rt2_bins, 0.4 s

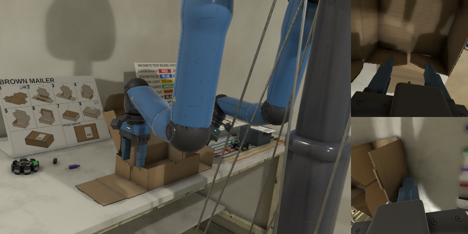R 407 -224 30, -2 50 -86, 3 -86 -50, 0. L 395 119 80, 0 0 -100, -100 -3 0, 61. Base. Camera -375 738 467, 68 -70 -23, -70 -71 9

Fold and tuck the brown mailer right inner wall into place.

0 128 131 131 128 128 128 254 128 128 128 128 128 128 88 128 128 128
